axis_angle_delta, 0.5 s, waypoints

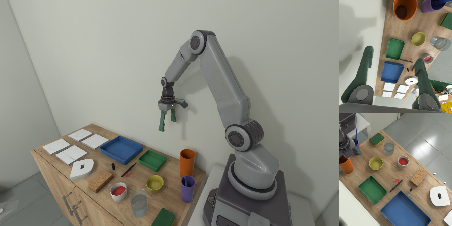R 390 -166 294, 0 0 -100, 0 100 0, 100. Camera 48 381 659, 47 -77 -43, -85 -52 0

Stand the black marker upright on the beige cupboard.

position: 1.9 1.5 -1.7; rotation: 0.34 0.01 0.94 6.0
